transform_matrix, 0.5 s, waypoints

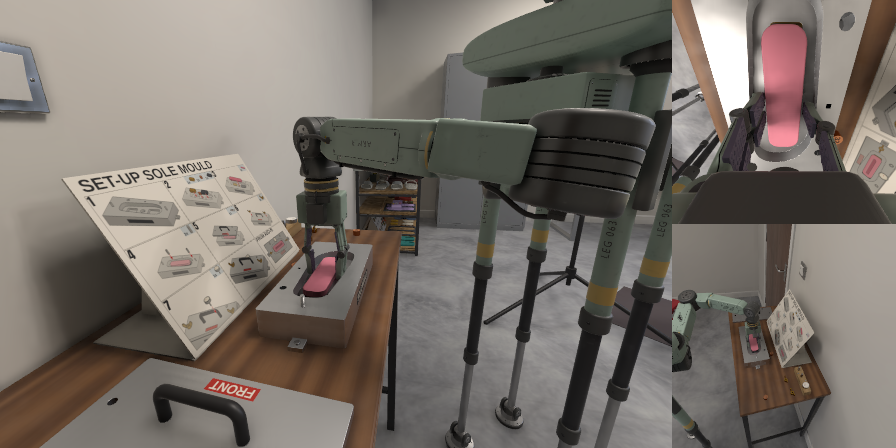R 621 -96 857, 0 0 -100, 77 -64 0, 49. Base. Camera 826 409 1109, -40 -87 -29, -90 43 -4
matrix: 0.637 0.771 -0.002 0.621 0.771 -0.637 0.001 -0.096 0.000 -0.002 -1.000 0.857; gripper: 0.049
base: 0.000 0.000 0.000

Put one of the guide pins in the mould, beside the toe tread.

matrix: 0.638 0.770 -0.002 0.617 0.770 -0.638 0.002 -0.113 0.000 -0.003 -1.000 0.887
